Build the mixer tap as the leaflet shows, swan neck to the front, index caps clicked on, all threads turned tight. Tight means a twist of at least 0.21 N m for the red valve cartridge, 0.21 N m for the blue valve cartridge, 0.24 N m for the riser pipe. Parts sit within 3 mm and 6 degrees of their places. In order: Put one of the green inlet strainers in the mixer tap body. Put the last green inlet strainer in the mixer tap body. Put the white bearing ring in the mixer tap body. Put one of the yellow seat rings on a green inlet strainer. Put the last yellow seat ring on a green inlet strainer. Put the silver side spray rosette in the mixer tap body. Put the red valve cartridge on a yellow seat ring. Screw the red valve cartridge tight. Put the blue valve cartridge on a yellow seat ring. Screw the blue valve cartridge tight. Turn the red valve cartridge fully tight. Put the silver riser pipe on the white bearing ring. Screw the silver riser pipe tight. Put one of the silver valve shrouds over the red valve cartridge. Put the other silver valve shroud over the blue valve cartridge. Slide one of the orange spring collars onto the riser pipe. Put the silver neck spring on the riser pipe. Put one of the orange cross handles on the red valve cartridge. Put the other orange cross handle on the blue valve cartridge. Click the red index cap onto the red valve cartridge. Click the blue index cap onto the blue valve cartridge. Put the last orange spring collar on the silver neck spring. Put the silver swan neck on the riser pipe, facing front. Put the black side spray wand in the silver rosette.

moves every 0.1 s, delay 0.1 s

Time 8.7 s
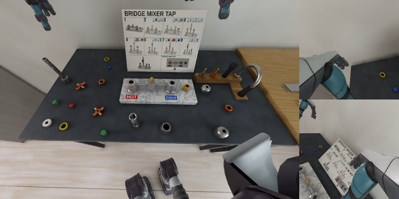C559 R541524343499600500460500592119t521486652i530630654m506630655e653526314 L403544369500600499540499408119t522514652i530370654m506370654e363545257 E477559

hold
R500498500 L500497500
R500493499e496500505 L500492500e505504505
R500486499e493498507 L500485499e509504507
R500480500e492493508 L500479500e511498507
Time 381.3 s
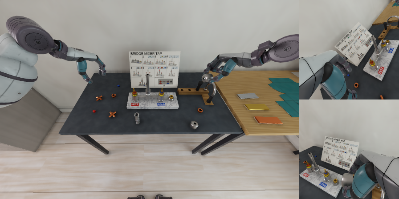C549 R582580361450586491482500598024t522527653i523588655m509556578e672511244 L431584359500600500456500410061t521483653i534402654m509402655e351581261 E500550

R475518494500486500500
R469531493499483500500
R467535493499481500500
R467536492500480501500
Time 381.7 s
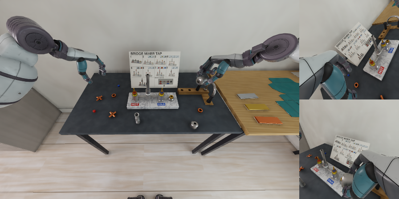C549 R572585358454587482464500593024t522527653i523588655m509556578e670510253 L431584359500600500456500410061t521483653i534402654m509402655e351581261 E500550

R467536492500481501500
R467536491500481501500
R466536491500481501500
R466536491500481501500
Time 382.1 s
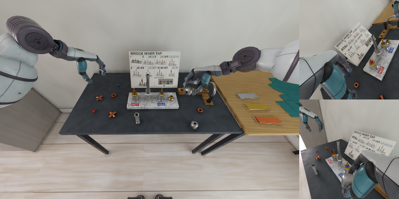C549 R560598354460587471442501582024t522527653i523588655m509556578e664514269 L431584359500600500456500410061t521483653i534402654m509402655e351581261 E500550

R466536492500481500500
R466536491500481500500
R466536491500481500500
R468539491500482501500
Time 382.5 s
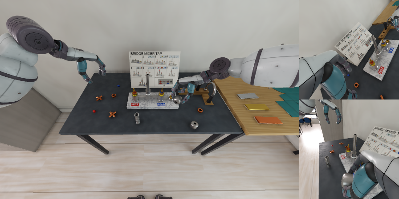C549 R545615349471587460419501559024t522527653i523588655m509556578e655522286 L431584359500600500456500410061t521483653i534402654m509402655e351581261 E500550

R471543492501484501500
R478546494500488501500
R485546496500492500500
R493540498
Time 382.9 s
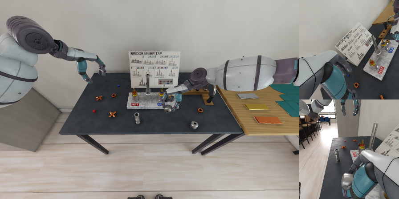C549 R533633345481587454408500538024t522527653i523588655m509556578e644533301 L431584359500600500456500410061t521483653i534402654m509402655e351581261 E500550

R498531499501499500500
R501520499
R500512499
R500507500
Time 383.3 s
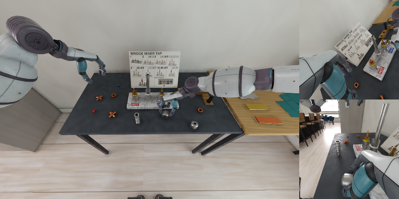C549 R531647345483587453406500535024t522527653i523588655m509556578e640542305 L431584359500600500456500410061t521483653i534402654m509402655e351581261 E500550

R500505500t502514498i502485497
R500503500t500505499i500495499
Rt500499500i500501500
hold
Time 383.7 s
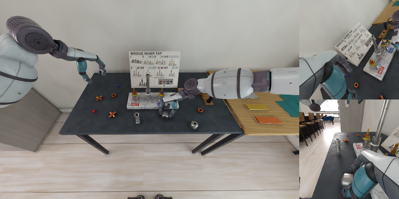C549 R531650345483587454406500535025t522527653i523588655m509556578e640543305 L431584359500600500456500410061t521483653i534402654m509402655e351581261 E500550

Ri500501500
Rt500499500
Rt500497500i500503500
Rt499493500i499507500m500499504
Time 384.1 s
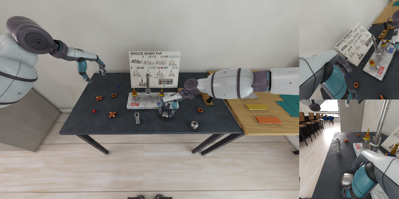C549 R531650345483587454406500535027t522525653i522590655m509556578e640543305 L431584359500600500456500410061t521483653i534402654m509402655e351581261 E500550

Rt499492500i499509500m500499507
Ri499506500m500501509
Rt500497500m500500508
Rm500500507
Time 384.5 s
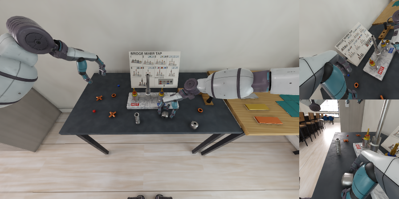C549 R531650345483587454406500535038t521518653i522598655m509555585e640543305 L431584359500600500456500410061t521483653i534402654m509402655e351581261 E500550

Rm500499505
R500497500
R500493500
R500486500m500500501
